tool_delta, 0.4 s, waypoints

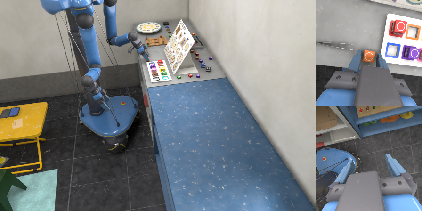R -388 1111 1385, 43 90 6, 14 0 -99, 94. L -136 1073 1933, 44 90 7, 14 0 -99, 46. Base. Camera 1884, -3 63 77, 100 4 0

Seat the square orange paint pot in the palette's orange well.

R500500500 L499500503500500500461 B500500500
